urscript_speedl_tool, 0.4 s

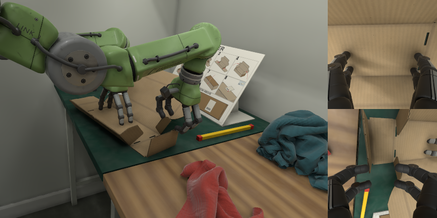R 56 301 634, -18 97 18, -67 -25 69, 46, tips 18 -31 131, 18 31 130, -18 31 131, -18 -31 130. L -147 357 793, 0 100 1, -66 0 75, 126, tips 18 74 146, 18 -74 146, -18 -74 147, -18 74 147. Base. Camera 371, 4 38 93, 100 -9 0

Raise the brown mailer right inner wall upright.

speedl(in_tool([0.001, -0.020, -0.013, 0.00, 0.00, 0.00]), a=5) # right
rq_move(160) # right
set_thumb([0.000, 0.000, 0.000]) # right
set_index([0.000, 0.000, 0.000]) # right
set_middle([0.000, 0.000, 0.000]) # right
set_ring([0.000, 0.000, 0.000]) # right
speedl(in_tool([0.000, 0.000, 0.000, 0.00, 0.00, 0.00]), a=5) # left
rq_move(17) # left
set_thumb([0.000, 0.000, 0.000]) # left
set_index([0.000, 0.001, 0.002]) # left
set_middle([0.000, 0.000, 0.000]) # left
set_ring([0.000, 0.000, 0.000]) # left
set_base([0.000, 0.000, 0.000])
